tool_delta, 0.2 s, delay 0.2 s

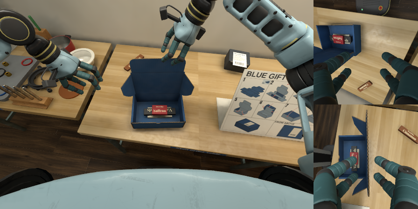R 42 319 375, -42 91 -1, -1 0 100, 31, tips 19 -24 131, 19 24 131, -19 24 131, -19 -24 131. L -238 378 292, 34 94 0, -94 34 -1, 58, tips 18 37 131, 19 -37 131, -19 -37 131, -19 37 131. Base. Head 0 60. Camera 632, 0 87 49, 100 0 0

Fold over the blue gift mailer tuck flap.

R500502504501500499495t500504500i500495500m500496500r500505500 L500499500500500500501t500500500i500500500m500500500r500501500 B500500500
